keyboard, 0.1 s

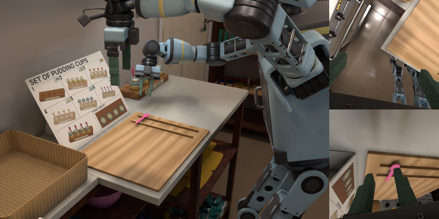R -73 613 1456, -10 80 -59, 100 7 -7, 30. L -104 304 857, 0 100 0, 13 0 99, 110. Base. Camera 1560, 1 43 90, 100 -2 0

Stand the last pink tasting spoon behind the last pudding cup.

R> d1 f4 s12 k3 e3
